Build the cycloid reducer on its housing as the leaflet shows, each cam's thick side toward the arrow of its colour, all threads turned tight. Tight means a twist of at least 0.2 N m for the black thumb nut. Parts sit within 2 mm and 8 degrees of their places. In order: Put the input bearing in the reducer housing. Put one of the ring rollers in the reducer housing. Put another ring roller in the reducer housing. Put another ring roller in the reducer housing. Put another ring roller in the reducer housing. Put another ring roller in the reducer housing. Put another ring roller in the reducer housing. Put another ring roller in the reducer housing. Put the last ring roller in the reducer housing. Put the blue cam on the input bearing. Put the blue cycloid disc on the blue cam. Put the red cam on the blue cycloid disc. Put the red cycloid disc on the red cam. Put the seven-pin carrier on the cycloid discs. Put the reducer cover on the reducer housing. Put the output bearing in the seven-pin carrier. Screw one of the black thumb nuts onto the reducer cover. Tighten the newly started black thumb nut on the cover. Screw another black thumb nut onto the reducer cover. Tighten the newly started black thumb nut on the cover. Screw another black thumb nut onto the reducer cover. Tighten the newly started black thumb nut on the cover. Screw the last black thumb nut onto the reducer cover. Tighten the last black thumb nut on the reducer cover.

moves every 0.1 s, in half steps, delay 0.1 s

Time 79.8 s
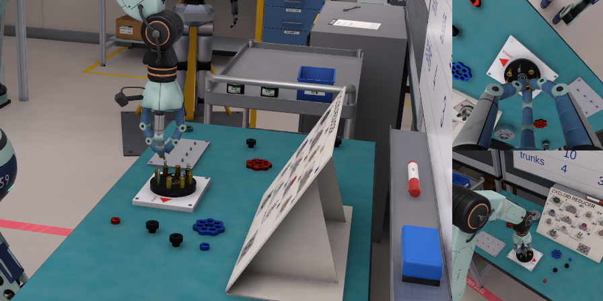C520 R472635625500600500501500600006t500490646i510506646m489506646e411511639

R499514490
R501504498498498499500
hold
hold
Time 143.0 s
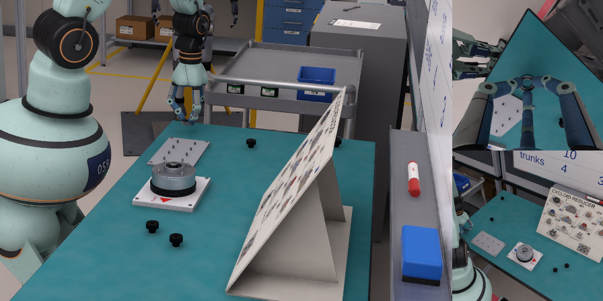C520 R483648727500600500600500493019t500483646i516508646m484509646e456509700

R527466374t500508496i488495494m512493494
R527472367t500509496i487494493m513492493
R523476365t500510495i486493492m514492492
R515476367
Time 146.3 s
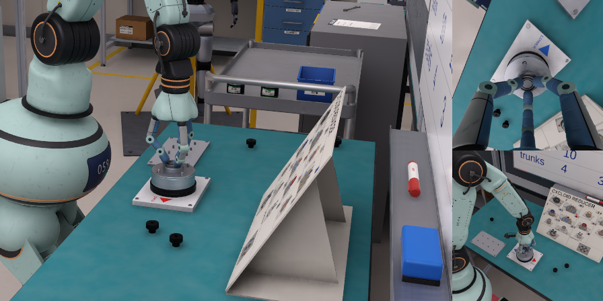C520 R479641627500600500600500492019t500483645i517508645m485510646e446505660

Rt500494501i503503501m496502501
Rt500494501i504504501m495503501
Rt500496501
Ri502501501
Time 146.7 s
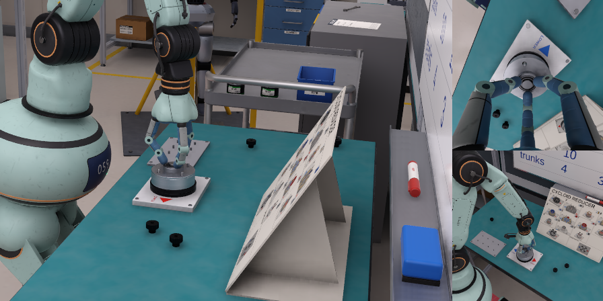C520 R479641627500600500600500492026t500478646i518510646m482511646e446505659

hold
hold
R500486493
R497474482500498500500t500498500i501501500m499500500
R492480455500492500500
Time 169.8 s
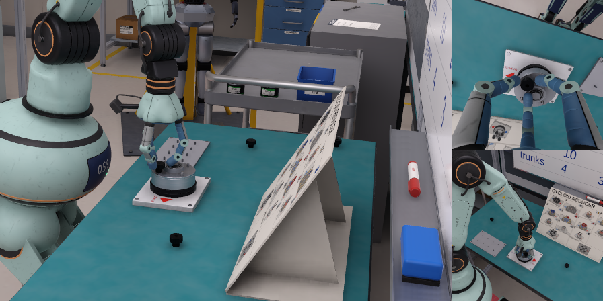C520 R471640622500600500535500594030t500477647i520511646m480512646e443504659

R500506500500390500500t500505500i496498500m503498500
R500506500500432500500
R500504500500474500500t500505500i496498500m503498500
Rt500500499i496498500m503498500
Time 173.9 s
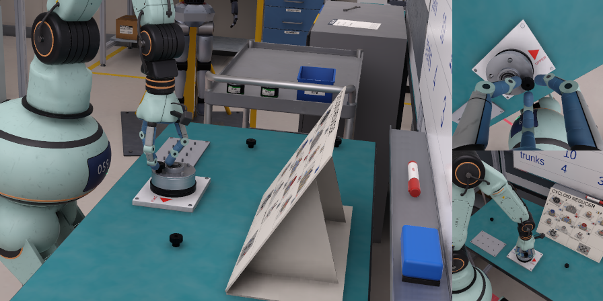C520 R471640622500600500404500471026t500479646i521510646m484511645e443504659

R500500500500382500500t500499500m497500501
R500500500500380500500
R498500499500380500500i500501500
R500500500500382500500
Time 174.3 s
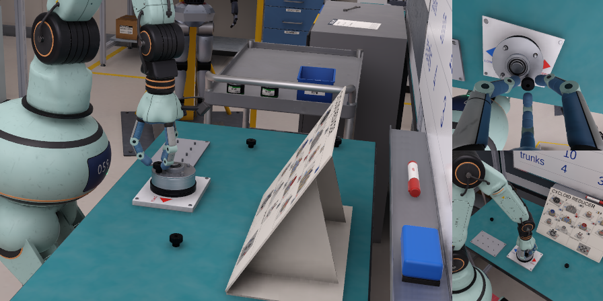C520 R471640622500600500464500407030t500477646i521511646m480512646e443504659

R500500500500382500500
R500500500500382500500
R500500500500382500500
R500500500500380500500
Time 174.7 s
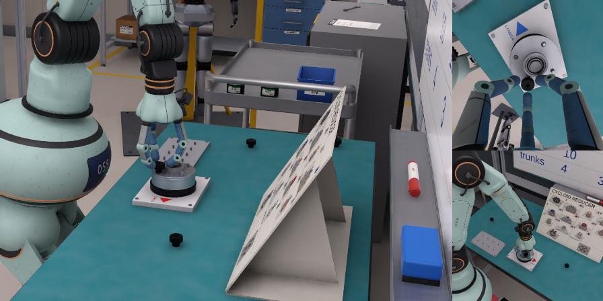C520 R471640622501600500550500414030t500477646i521512646m480511646e443504659

R500500500499382502500
R500500500499382502500
R500500500500380500500
R500500500500380500500
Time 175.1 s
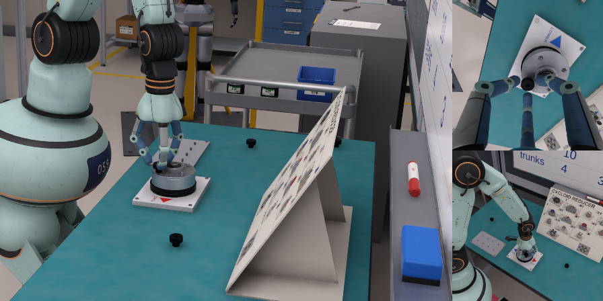C520 R471640622500600500599500485030t500477646i521512646m480511646e443504659

R500500500500382500500
R500500500500382500500
R500500500499382502500
R500500500499380502500
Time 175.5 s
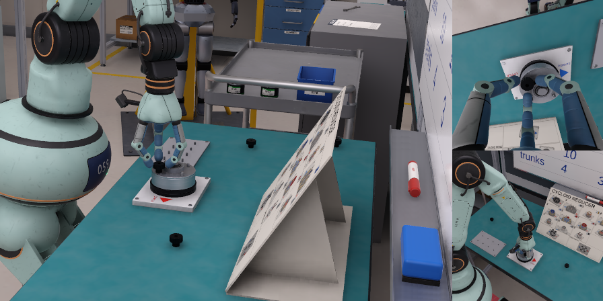C520 R471640622500600501573500568030t500477646i521512646m480511646e443504659

R500500500500380500500
R500502500500384500500
R500502500500390500500t500504500i496498500m504498500
R500500500500430500500
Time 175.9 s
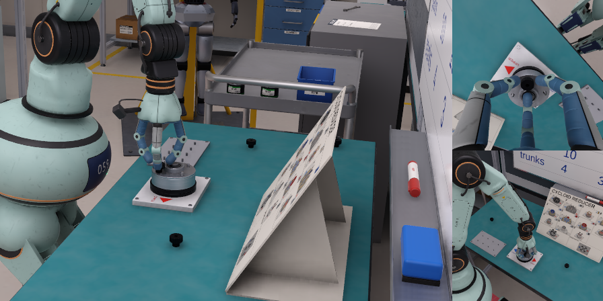C520 R471640622500600500492500600030t500477646i521512646m480511646e443504658

R500500500500476500500t500504500i496498500m504498500
Rt500504500i496498500m504498500
Rt500499500i496498500m504498500
Rt500501500i499499500m501499500
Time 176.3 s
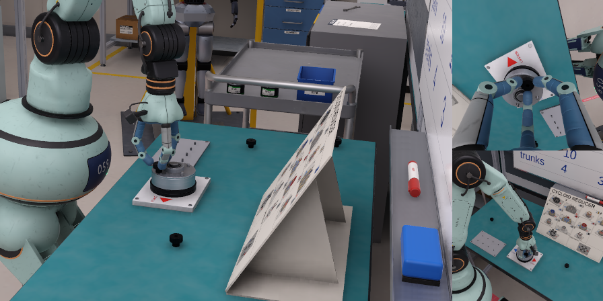C520 R471640622499600500462500592021t500480647i516509647m484509647e443504658

Rt500506497i493496496m507496496
Rt500512495i487492492m513492492
Rt500514493i484491490m516490490
Rt500508496i491495495m509494495
Rt500502499i494497497m506497497
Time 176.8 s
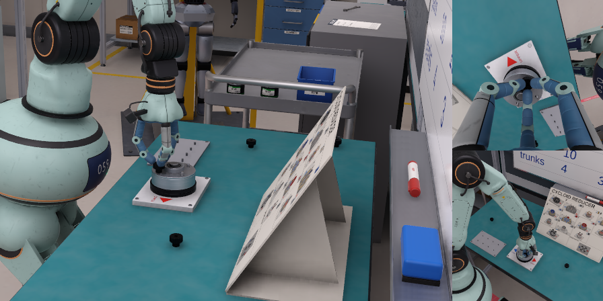C520 R471640622500600500462500592011t500487644i513507644m488507644e443504659

Rt500503499i493497497m507496497
Rt500504499i492496496m508495496
R500502500500508500500t500505498i491495495m509495495
R500504500500548500500i490495495m510494495
R500504500500590500500t500506497i489494494m511493494
R500504500500608500500t500507496i488493493m512493493
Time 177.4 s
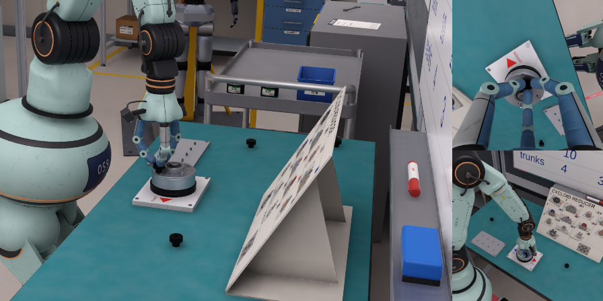C520 R471639622500600500485500599011t500487644i513507644m488507645e443504659

R500504500500614500500t500508496i487493493m513492492
R500506500500614500500t500509496i486492492m514492492
R498506499500616500500t500510495i485492491m515491491
R498506499500614500500i484491491m516491490
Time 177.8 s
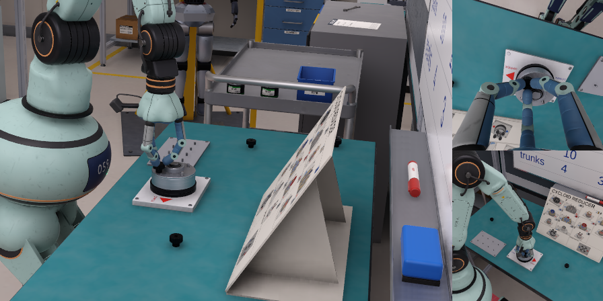C520 R471640622500600500556500583011t500487644i512507644m488507645e443504659

R497508501503614499500t500511494i483490490m517490489
R497508501503614499500t500512494i482490489m518490488
R499508502500614500500t500512493i481489488m520489487
R499508502500614500500t500513493i480489487
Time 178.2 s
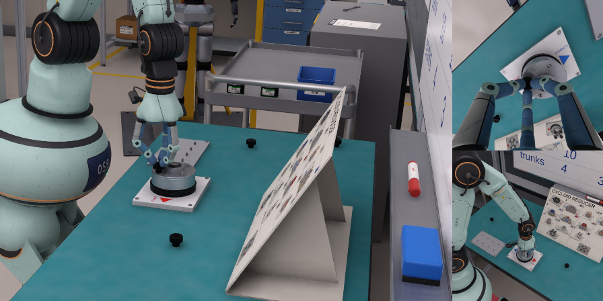C520 R472640622500600500600500502011t500487644i512507645m488507645e443504659

R499508502502616501500t500514492i480488486m521488485
R497508501502616501500t500515491i479488485m522488484
R499508502500616500500i478487484m523487484
R498508503500616500500t500516491i477487484m524487483
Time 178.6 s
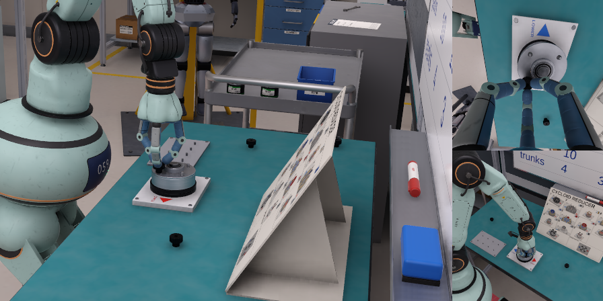C520 R472640622500600500575500434011t500487644i512507645m488507645e443504659

R498508503501608498500t500517490i476486483m525486482
R499508502503582499500i475486482m526486481
R499508502502556501500t500518489i474485480m526485480
R501508503502544501500t500519488i473485479m527484479
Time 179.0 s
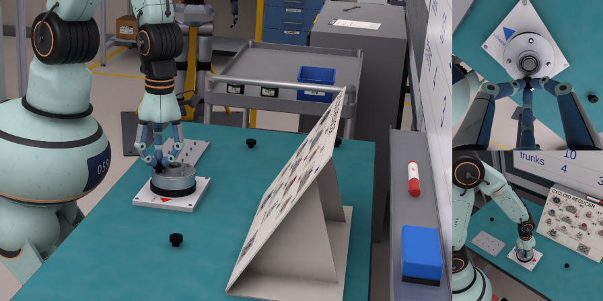C520 R471640622501600500504500400011t500487644i513507645m488507645e443504659

R501508503500542500500
R501508503500542500500
R501508503502540501500
R501508503502530501500
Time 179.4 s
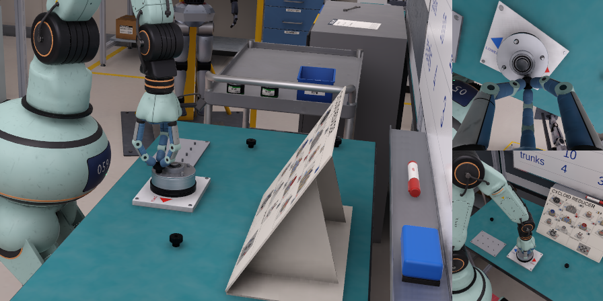C520 R471640622501600499478499403011t500488644i513506645m489508645e443504659

R502508504502520501500
R503508502500516500500
R502508501500514500500
R502508501502514501500
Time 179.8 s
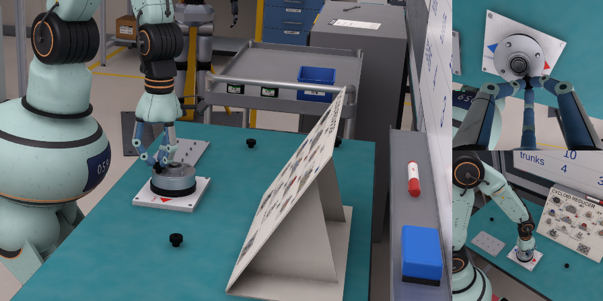C520 R471640622500600499461500408011t500488644i515505645m490509645e443504659

R502508501502516501500
R502508501502526501500
R503508502500536500500
R503508502500540500500
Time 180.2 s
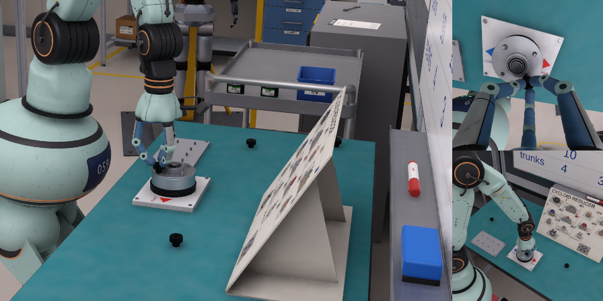C520 R471640622500600500450500414011t500488644i515504645m491510645e443504659

R502508501502540501500
R503508499502532501500
R503508499502520501500
R500500500500498500500
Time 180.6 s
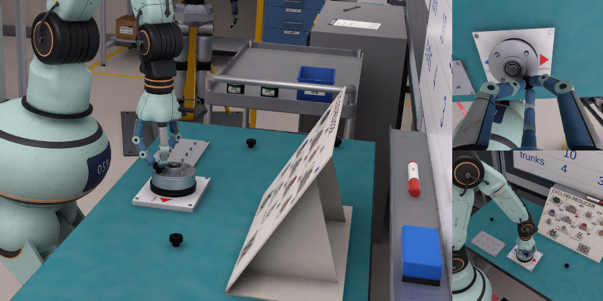C520 R471640622500600500428500431011t500488644i516503645m492510645e443504659

hold
hold
hold
hold
Ri471487479m524482479
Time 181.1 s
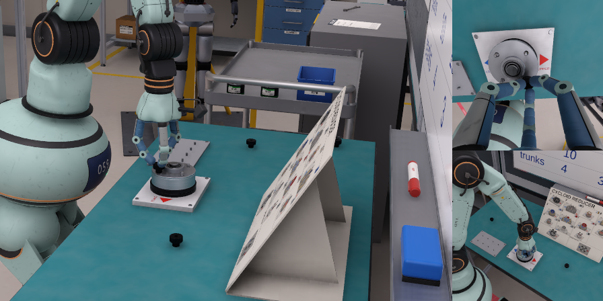C520 R471640622501600499430500429011t500488644i515504645m491510645e443503659

Rt500513492i477491485m518486485
Rt500500499i492499496m503495496
Rt500490502i504506501m490502501
Rt500487503i507508502m487503502
Rt500487504i508509503m487504503
Rt500495502i505506502m494502502
Ri501502500
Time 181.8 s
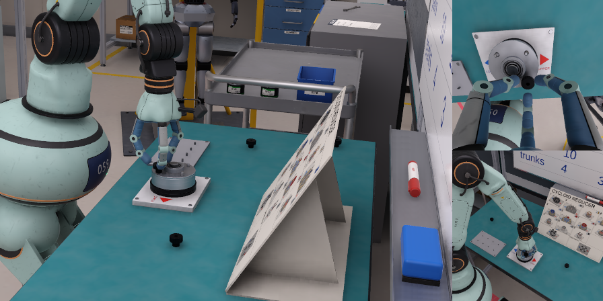C520 R471640622500600500430500429033t500475647i521511647m479512646e443503659

R501498498t500501500
R503488495m501500500
R504478486502498501500t500501499
R508480463502480501500
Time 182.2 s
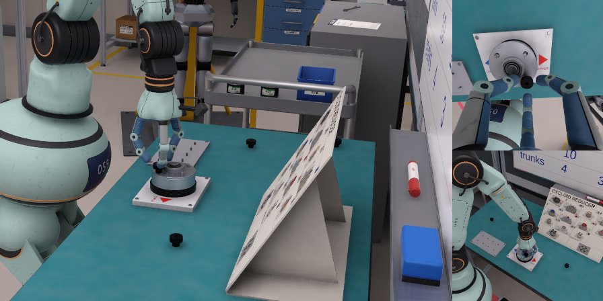C520 R471637621500600500430500429033t500475647i521512646m479512647e442503660

R516492435500456500500
R522506408500436500500
R527516393500420500500
R529522386499414502500
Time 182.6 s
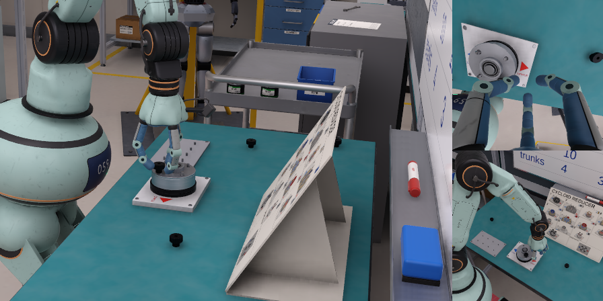C520 R475637606500600501460501408033t500476646i521512646m479513647e445506653

R528524384497412501500
R526524387498412499500
R526524390498410499500
R523526407498410499500
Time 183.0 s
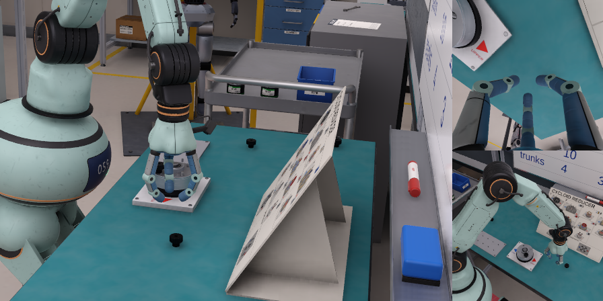C520 R481642580499600501526501404033t500476646i521512646m479513647e452516636

R517530429498416499500
R510528457498436499500
R505526480498456499500
R501516494498478499500
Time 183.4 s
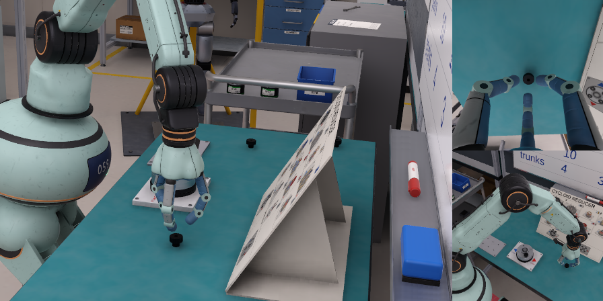C520 R484648567499600501573501432033t500476646i521512646m479513647e455527625

hold
hold
hold
hold
R502508501
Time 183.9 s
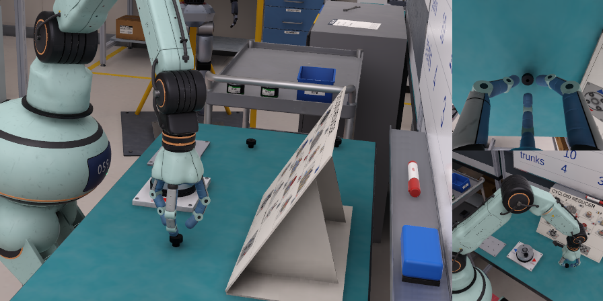C520 R484649566500600500577500436033t500476646i521512646m479513647e456528624

R502518501
R500522500
R500522500t500504500i496498500m505497499
R500520500
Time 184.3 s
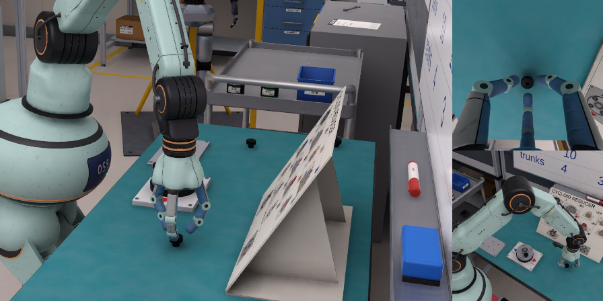C520 R484652567500600500577500436033t500476646i521512646m479513647e457530622

R500516500t500504500i496498500m504497500
R500508500t500504500i496497500m499500500
Rt500504500i496497500
Rt500499500i496497500
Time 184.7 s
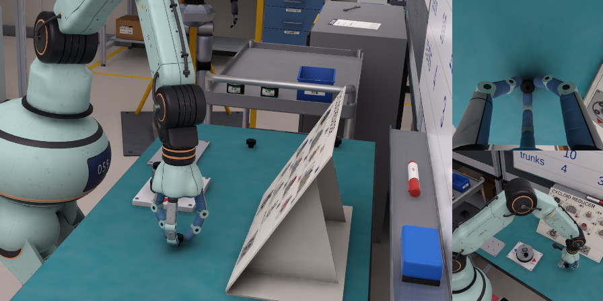C520 R484656566500600500577500436023t500481646i517510647m483510647e457532621

Rt500502499i497498498m505497498
Rt500507497i492495495m511494496
Rt500511496i489493493m514492494
R500498500t500509496i489494494
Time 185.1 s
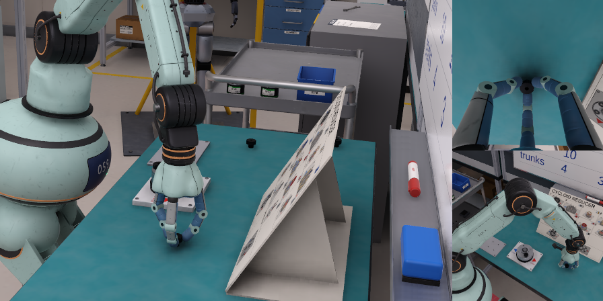C520 R484655567500600500577500436020t500481646i514508646m483510646e457531621

R501486503t500509496
R500472507500494500500
R502464524500472500500
R501460545500446500500
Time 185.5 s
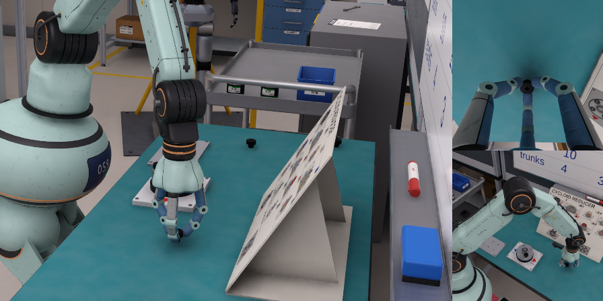C520 R485652567500600500578500437019t500482646i514508646m484510646e457529623

R503462569500418500500
R503466588499398502500t500511495i487493493m514491493
R502470597499392502500t500512494i485492492m516490491
R503474600502392501500t500513493i484492491
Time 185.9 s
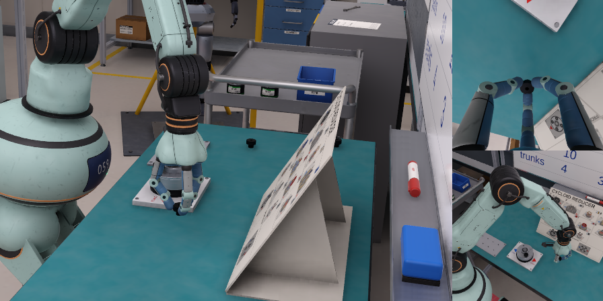C520 R485644581500600499600500491019t500482646i514508646m484510646e455519634

R504478603502392501500
R503480604502390501500
R502478602502392501500
R503478600502392501500
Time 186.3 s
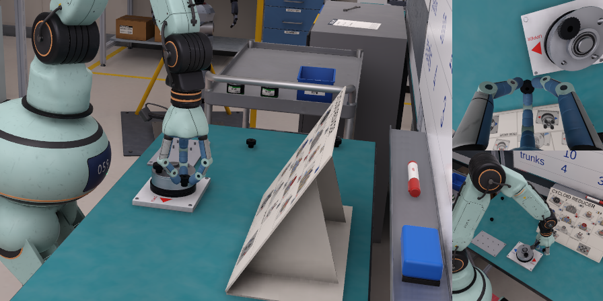C520 R486639607500600499567501574018t500483646i514508646m484510646e450508652

R503484593502392501500
R502490585502390501500
R502498567502390501500
R502504550502396501500
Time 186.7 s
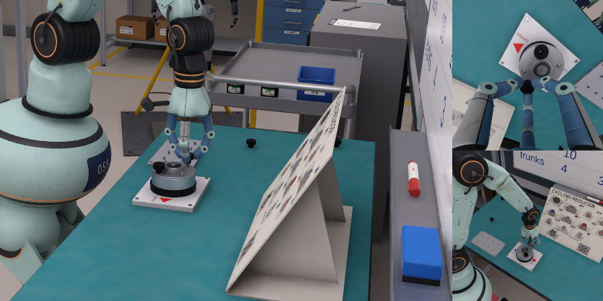C520 R486636624500600499501501600018t500483646i514508646m484510646e447505660

R500512531502422501500
R501516514501450498500
R501512503501476498500t500512494m517490490
Rt500510495i488493493m514491492
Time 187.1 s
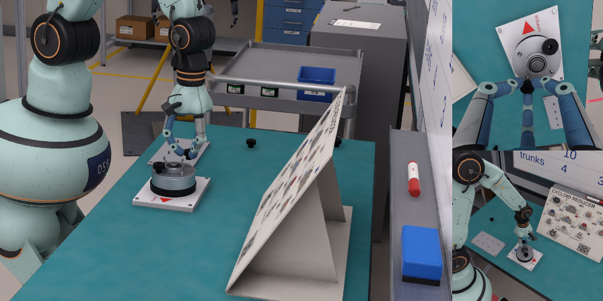C520 R486638632500600500444501583018t500483646i514508646m484510646e447504662

Rt500508497i490495495m512492494
hold
hold
Rm512493494
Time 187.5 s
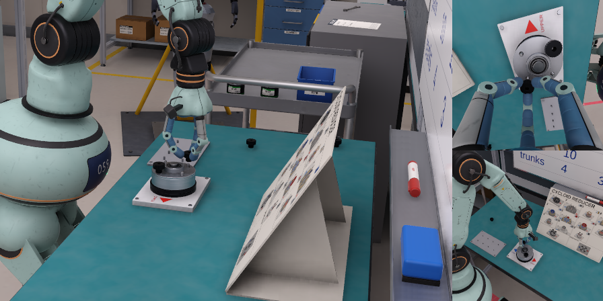C520 R486639632500600500441500581019t500482646i514508646m484509646e447504662

R498502499500498500500
R497502498
R498502499
R500504500
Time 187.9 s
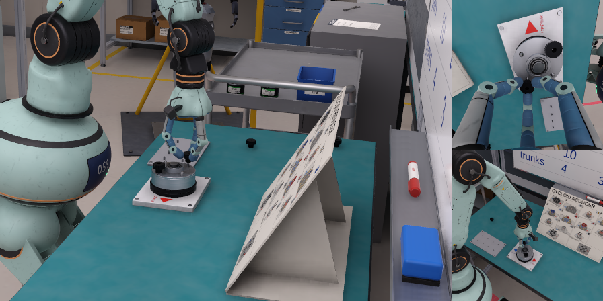C520 R486639632500600500440500580019t500482646i514508646m484509646e447505662

R500506500
R500508500
R500508500
R500506500
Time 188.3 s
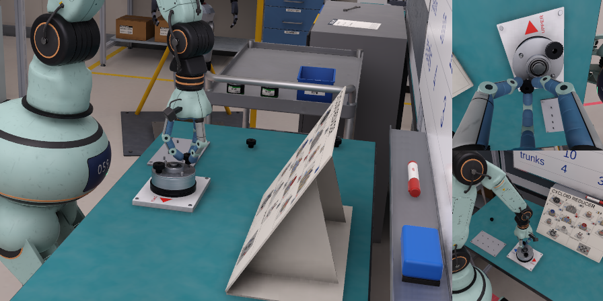C520 R486640632501600500441500580019t500482646i514508646m484509646e448505661

hold
Rt501509496
Rt501509496i490495496
Rt501509496
R500500500500526500500t501509496i490495495
R500502500500574500500
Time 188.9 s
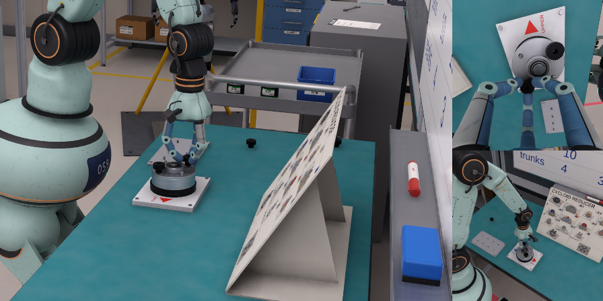C520 R486641632501600500443500582019t500482646i515508646m484510646e449505661

R500502500500606500500
R500502500500616500500t501509496i489495495m512490493
R500502500500620500500t501511495i487494494m514489492
R500500500500620500500t501512494i485493492m515488490
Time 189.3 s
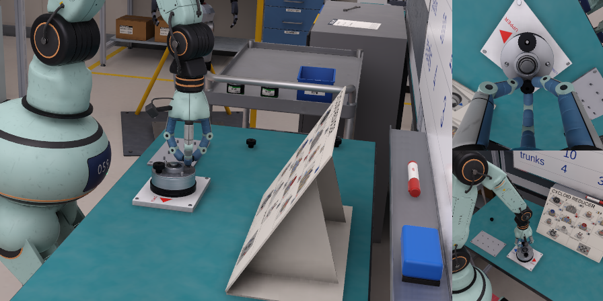C520 R486641632500600499505501600019t500483646i515508646m485510646e449505661

R501500498500620500500t501512494i484493492m516488490
R501502498501618498500t501512494
R501500498501618498500t501512494
R501500498500620500500
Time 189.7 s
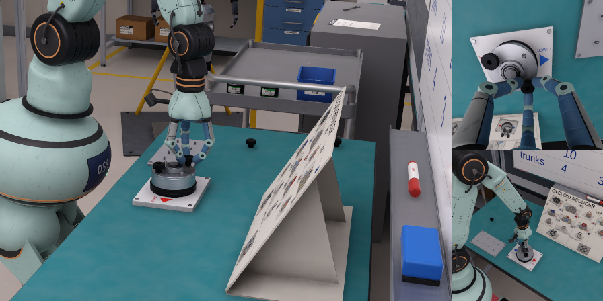C520 R486641632500600499581500558018t500483646i515508646m485510646e449505661

R501500498500618500500
R499500497500620500500
R499500497501618498500t501512494i484493491
R499500497501618498500t501512494i483493491
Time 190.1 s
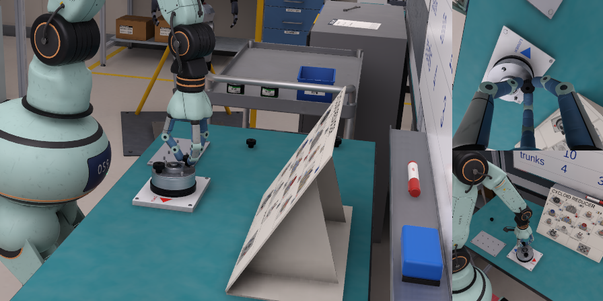C520 R486641632500600499596500471018t500483646i515508646m485510646e449506661

R499500497500620500500t501512494
R498500499500620500500t501512494
R498500499500618500500t502513494m514488491
R498500499500618500500t502512494
